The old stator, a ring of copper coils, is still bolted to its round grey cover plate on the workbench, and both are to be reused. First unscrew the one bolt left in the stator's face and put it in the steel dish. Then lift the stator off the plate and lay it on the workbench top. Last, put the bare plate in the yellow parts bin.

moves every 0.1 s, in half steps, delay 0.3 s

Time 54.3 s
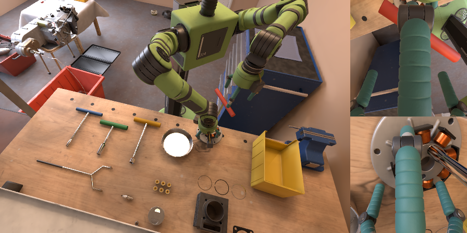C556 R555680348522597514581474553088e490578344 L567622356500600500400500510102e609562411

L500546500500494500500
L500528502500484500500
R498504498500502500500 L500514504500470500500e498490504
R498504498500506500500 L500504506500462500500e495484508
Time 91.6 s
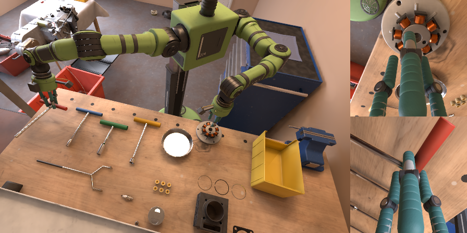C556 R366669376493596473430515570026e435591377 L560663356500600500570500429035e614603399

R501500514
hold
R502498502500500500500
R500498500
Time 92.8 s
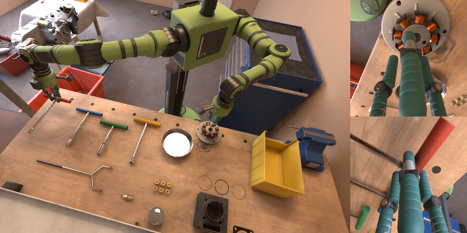C556 R366670383496599483427508568026e434597377 L560663356500600500570500429035e614603399

R496524502 L502508500500500500497
R492548501 L502518502500500500493
R490564503 L500534502
R490560503 L500544502
R492548503 L500546502
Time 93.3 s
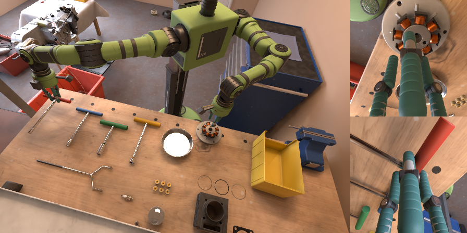C556 R366672383496599483427508568026e434599378 L560664356500600500570500429028e615603399

R496534504 L502542502
R496522502 L502530502
R498514502 L502520500500500500497
L500510500
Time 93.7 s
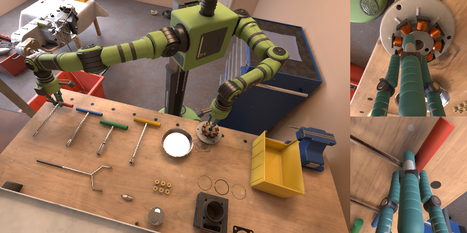C556 R364683383496599483427509568026e432607380 L560672356500600500570500429028e615607399

hold
hold
L500500500500500500475
hold
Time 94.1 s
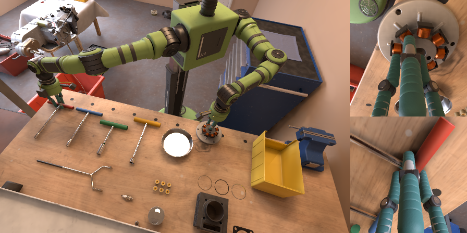C556 R364685383496598482427509568026e432609381 L560674356500600500570500429025e614609399

hold
hold
L500500500500492500500
L500500500500456500500
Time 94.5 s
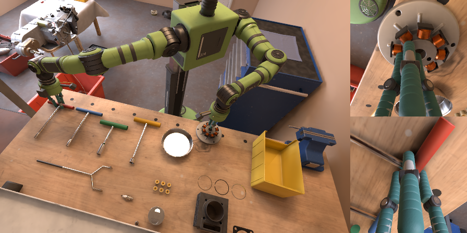C556 R364685383496598482427509568026e432609381 L560674356500600500570500429010e614609399

L500500500500412500500
L500500500500378502500e502502500
L500500500500364500500
L500500500500360500500
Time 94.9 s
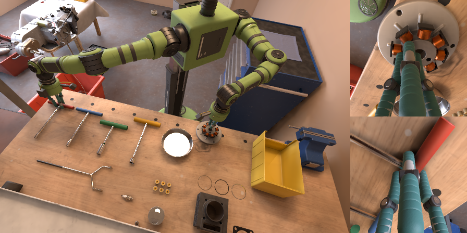C556 R364685383496598482427509568026e432609381 L560674356500600500579500439010e614609399

R500502500502500498521 L500500500500366500510e498498498
L500500500500404500500
L500500500500448500500
L500498500500480500500
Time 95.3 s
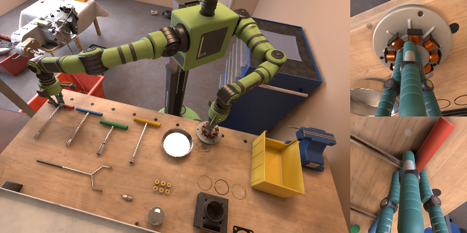C556 R364685383496598482427509568026e432609381 L560674356500600500599500511010e615610399

L500498500498502500500
L500500500498544500500
L500500500500590500500
L498500500500622500500
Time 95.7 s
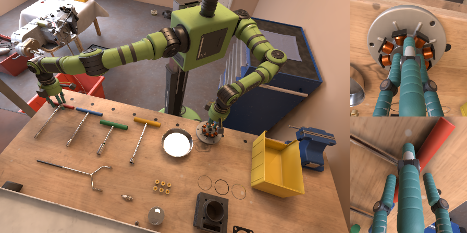C556 R364684383496599483427509568047e432609381 L560674356500600500591500542020e615609399

L498500500500636500500e496496498
L498500500500640500500
L500500500500634500500
L500500500500596500500
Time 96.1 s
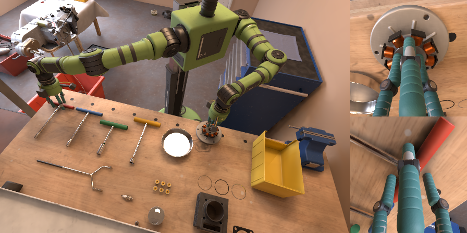C556 R364685383496599483427509568047e432609381 L560674356500600500600500494020e615610399

L500500500500552500500
L500500500500520500500
L500500500500506500480
hold
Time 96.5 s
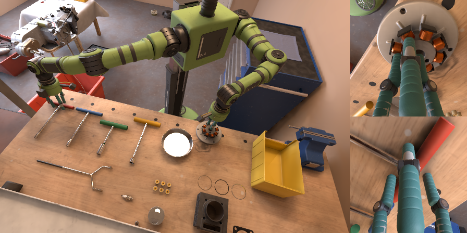C556 R364685383496599483427509568047e432609381 L560674356500600500573500432020e615609399

hold
hold
R500500500 L500500500500492500500
R500492500 L500500500500456500500
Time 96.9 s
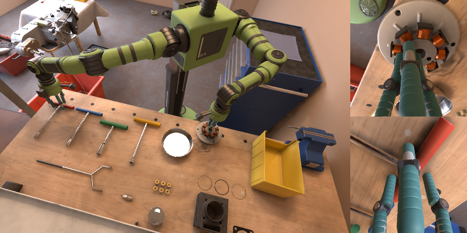C556 R364685383496599483427509568047e432609381 L560674356500600500570500428010e615609399

R500478500 L500500500500414500500e500498500
R502452498 L500500500500384500500
R506432498e509454479 L500500500500370500500
R518420495e520444467 L500500500500366500500
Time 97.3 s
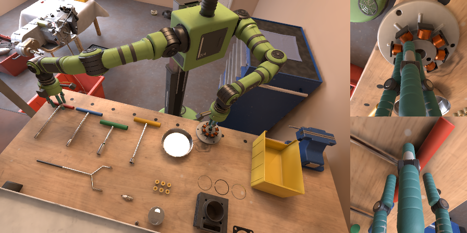C556 R364684384497599483427509568048e432609381 L560674356500600500579500438010e615610399

R529418492 L500500500500366500500
R533432488 L500500500500366500500e500496500
R529452490 L500500500500366500500
R518472495 L500500500500364500500
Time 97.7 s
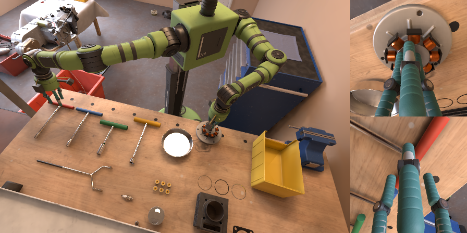C556 R365673383496598483427509568047e435600376 L560674356500600500600500507010e615610399

R508488499 L500500500500364500500
L500500500500364500500
L500500500500366500500e500502500
L500500500500366500500
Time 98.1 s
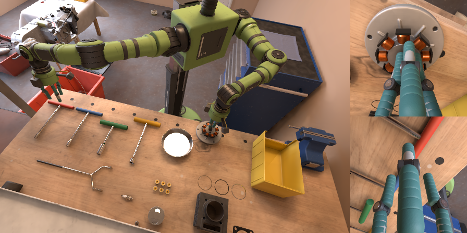C556 R370665382496599483427509568047e438594373 L560674356500600500558500581010e615610400

L500500500500364500500
L500500500500364500500e500500500
L500500500500364500500
L500500500500366500500
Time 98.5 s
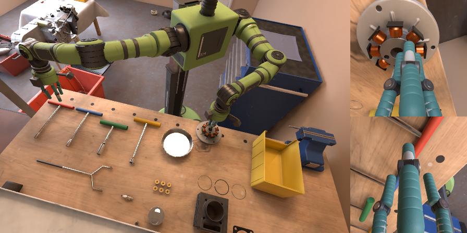C556 R370665382496599483427509568047e438594373 L560674356500600500494500600010e615611400

L500500500500366500500e500500500
L500500500500366502500
L500500500500364500500
L500500500500364500500
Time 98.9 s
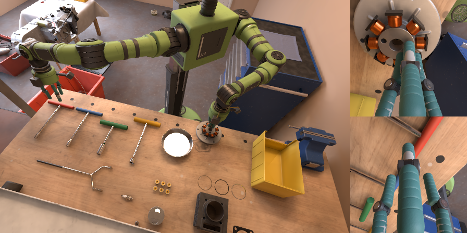C556 R370665382496599483427509568047e438594373 L560674356500600500425500567010e615611400

L500500500500364500500e496502498
L500500500500366500500
L500500500500366502500
L500500500500364500500
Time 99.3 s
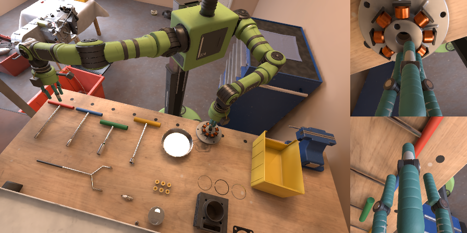C556 R370665382496599483427509568047e438594373 L560674356500600500400500495010e615612400

L500500500500364500500e502504502
L500500500500364500500
L500502500500366500500
L500502500500366500500
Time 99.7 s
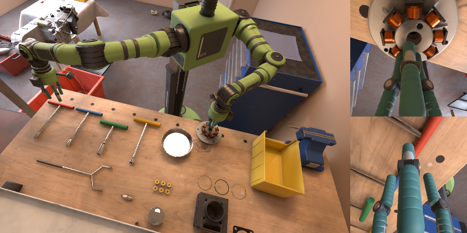C556 R370665382496599483427509568047e438594373 L560674356500600500433500426010e615613400

L500500500500372500500e500502500
L500488500500408500500
L500476500500450500500
L500464500
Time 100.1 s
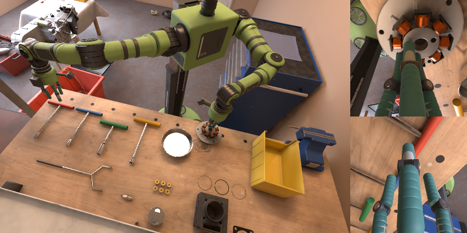C556 R370665382496599483427509568047e438594373 L560674357500600500513500401010e615614400

L500464500
L500474500
hold
hold
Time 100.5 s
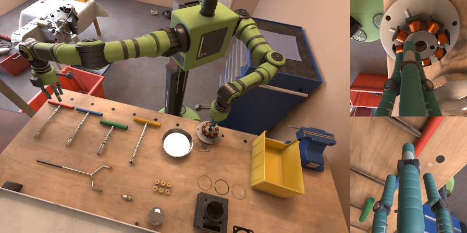C556 R370665382496599483427509568047e438594373 L560670356500600500535500406010e615611400

hold
hold
L494492496498504502500
L488484493494510504500
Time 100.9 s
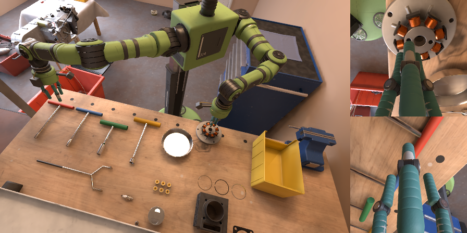C556 R370665382496599483427509568047e438594373 L560668356500600500535500406010e615610400

L477476486488520507500
L467474480483528509500
L458480475479534511500
L450488473479538513500
L446498472477540513500
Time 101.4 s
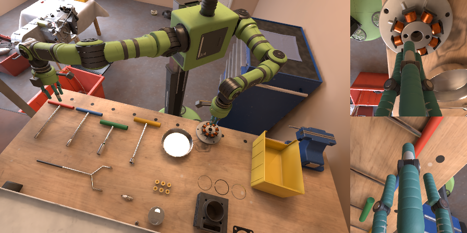C556 R370665382496599483427509568047e438594373 L558665355497600496528497404010e615609399

L446502472477540515500
L446502472477540515500
R502500498500498500496 L446502472477540515500
R513496491498496500500 L444502472477540515500e488512497
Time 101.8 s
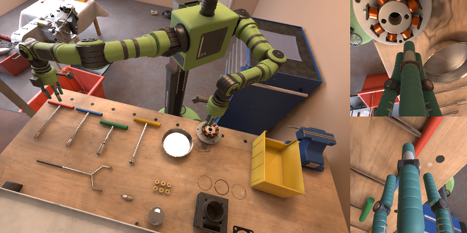C556 R370665382496599483427509568047e438594373 L549663351489598486507486401010e613610399

R529494480494492500486 L444504472475540512500
R559486460490486497500 L446504472475540512500
R588480444486478495485 L446504474477540513500
R607474429484472493500 L448506475477540515500
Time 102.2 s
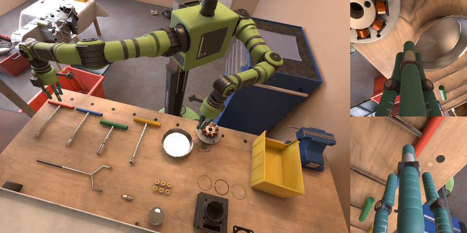C556 R371664380497598482426510567033e439592372 L539664345475594476483471406010e611613399

R617472423482470493487 L450512473479536513500
R621472422482468493500 L454530475483530511500
R623474422483468491492 L459548479488520507500
R621476420481466491500 L469560484492512503500
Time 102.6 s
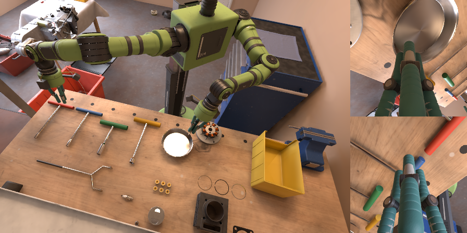C556 R385661372501597475419516557015e448580366 L531665341463589472467459415010e608617398

R620476418481464489500 L481560489
R620478416479462489500e555456490 L490546493
R620478416479460487500e551462493 L498530498500500500516
R620480416479458487500e546466495
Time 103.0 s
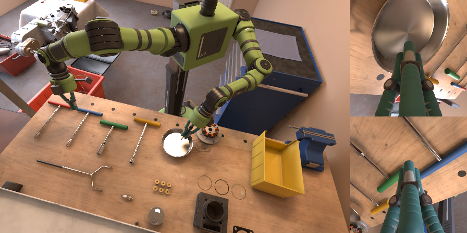C556 R405657358511593465411524538002e459568362 L524673338456585471459452422010e603623399

R620482416479458487500e542468499
R622484418479458487500e540472499
R621486420481458487500e538478498 L500498500500500500503
R625488424481458487500e536482498 L504486502
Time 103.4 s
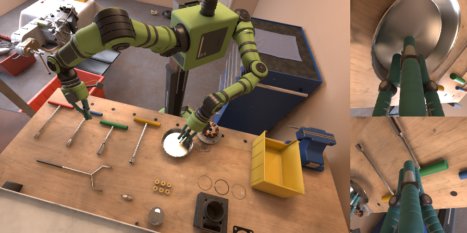C556 R425654344526587459407534514002e468562361 L524678337456585471459452423026e602625399

R625490428483458487500e534486496 L508468505500500500508
R629494434485460487500e522482505 L517450511500506498500
R630496442487460489500e503474520 L527442516500512494508
R633498450487462489500e484470535 L537454518501524488500
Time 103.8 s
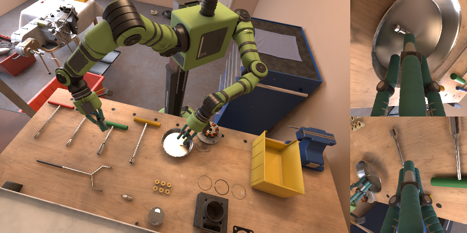C556 R446651330542580458410540487002e474559361 L524676338456585471459452423032e603625399

R637500461489462491500e471474540 L539472519501532482507
R638502469491464491500e462484538 L541488519501540478500
R638504477490464493500e456496531 L543496517501542478507
R639508491490464495500e452504527 L543498517501544478500
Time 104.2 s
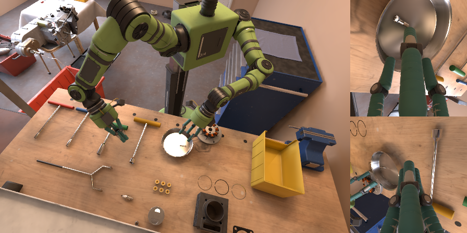C556 R471651320558573464420544461002e473554365 L529668341458587475448455428053e608619399

R638512507492464497500e455512521 L545500519502544476508
R639514523492466497500e472514506 L545500519500544476500
R636514537492466499500e482516497 L545500519500544476507
R625518554492466499500 L545500517502542476500
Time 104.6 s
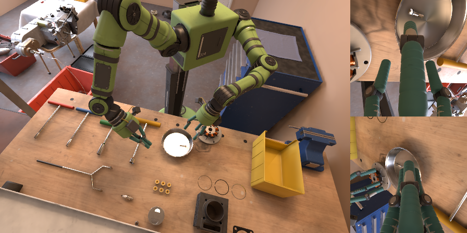C556 R491652317566570473430545445002e466554370 L536667343464592484428462441063e609616398

R612524573494468502500 L547498517502542476508
R592528594494470502500 L545498517502544476500
R577532611494470504500 L545498517502544476508
R569534619494472504500 L545498517502544476500
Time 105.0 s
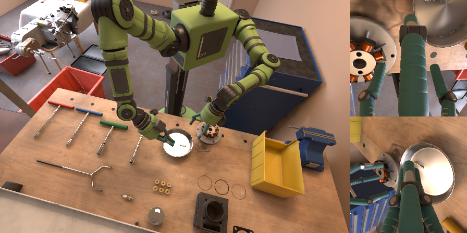C556 R514655324571569483442542430002e463557369 L543667346474596492412473462079e609612398

R565538616494472504500 L545500519501542478507e506478500
R564546594496478504500 L545498517501542478500e508474503
R562552566496484502500 L543498515501540478500
R550548535 L533500512501532482500
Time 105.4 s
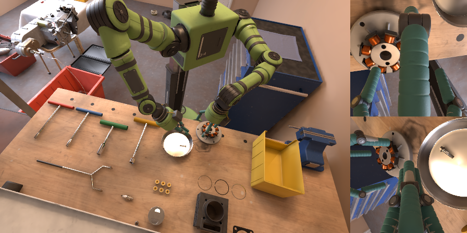C556 R527661342571570492454538420002e457563368 L551667349486599498402486486095e610609398

R535538514 L524500508501524486500
R520522503
hold
hold
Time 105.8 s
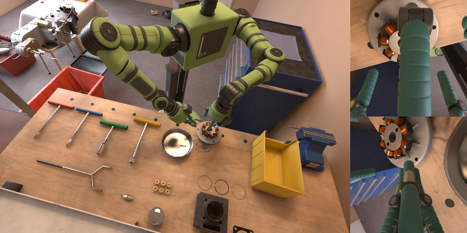C556 R537669352571570497461536415002e450578363 L558667352498600500400498508100e611606398

hold
L500500500
hold
R502506500 L500504500
